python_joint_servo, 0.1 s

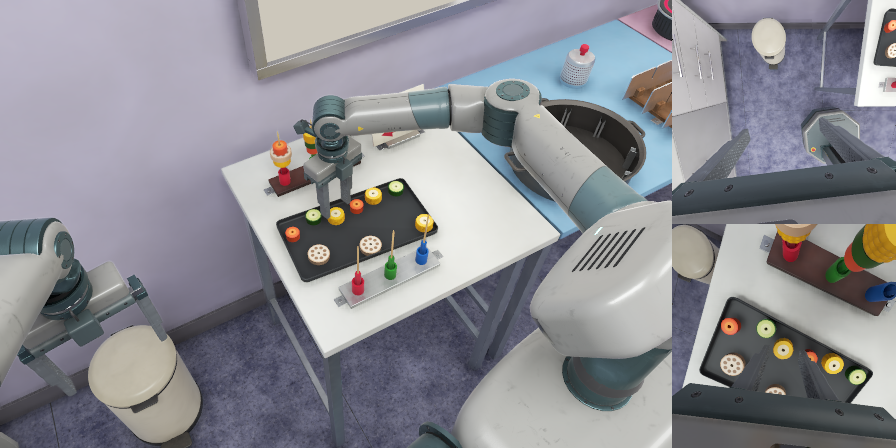R joints 87 22 -94 75 -92 84 46, 708 -123 55, -1 0 -100, 12 -99 0, 54. L joints -21 128 23 112 123 -75 32, 496 416 295, 0 0 -100, 0 -100 0, 128. Torso joints 661. Base. Camera 20 338 1014, 52 -35 -78, -59 -81 -3
right.servo_j([1.513, 0.388, -1.637, 1.311, -1.599, 1.474, 0.801])
right.gripper.move(0.054)
left.servo_j([-0.365, 2.242, 0.403, 1.947, 2.144, -1.313, 0.560])
left.gripper.move(0.128)
torso.move(0.661)
base.move(0.000, 0.000, 0.000)

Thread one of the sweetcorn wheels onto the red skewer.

right.servo_j([1.492, 0.391, -1.644, 1.314, -1.618, 1.448, 0.803])
right.gripper.move(0.050)
